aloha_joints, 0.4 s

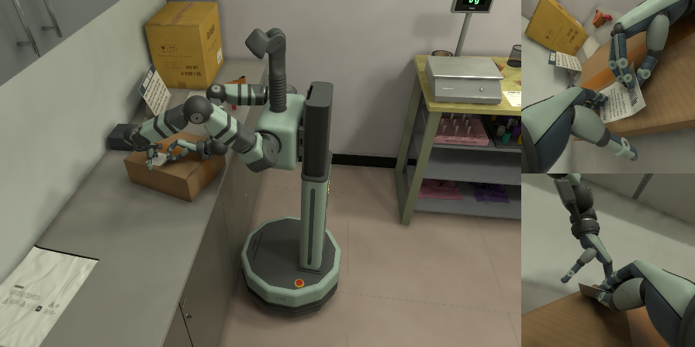R joints 99 -10 67 108 -34 101 -66, 453 197 952, 69 51 -52, 69 -25 67, 0, tips 13 33 103, 18 42 104, 3 45 105, -10 47 102. L joints 148 15 -10 89 -40 -50 -59, 512 227 943, -3 9 -100, -26 96 9, 81, tips 13 11 103, 18 -89 104, 3 -90 105, -11 -90 103. Torso joints 593. Base. Camera -238 1304 1895, 21 -74 -64, -97 -24 -4
[2.578, 0.270, -0.173, 1.545, -0.700, -0.877, -1.023, 1.00, 0.013, 0.011, 0.103, 0.018, -0.089, 0.104, 0.003, -0.090, 0.105, -0.011, -0.090, 0.103, 1.726, -0.170, 1.170, 1.878, -0.586, 1.765, -1.151, 0.00, 0.013, 0.033, 0.103, 0.018, 0.042, 0.104, 0.003, 0.045, 0.105, -0.010, 0.047, 0.102, 0.593, 0.000, 0.000, 0.000]

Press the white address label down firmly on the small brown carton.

[2.561, 0.266, -0.178, 1.556, -0.699, -0.855, -1.038, 1.00, 0.013, 0.011, 0.103, 0.018, -0.090, 0.104, 0.003, -0.089, 0.105, -0.010, -0.090, 0.103, 1.723, -0.168, 1.171, 1.876, -0.587, 1.762, -1.153, 0.00, 0.014, 0.037, 0.102, 0.017, 0.039, 0.102, 0.004, 0.043, 0.105, -0.011, 0.047, 0.102, 0.593, 0.000, 0.000, 0.000]
